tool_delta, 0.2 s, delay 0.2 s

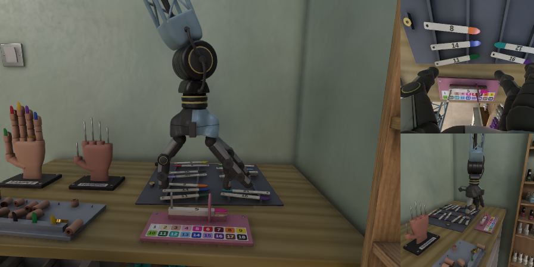R -10 217 553, 1 100 1, 100 -1 -6, 130, tips 0 -78 176, 30 122 158, 0 75 179, -30 120 161. Base. Camera 284, 0 18 98, 100 0 0

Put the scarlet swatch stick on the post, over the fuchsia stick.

R601486499500503495503t500499499i500502498m500502500r500504496 B500500500
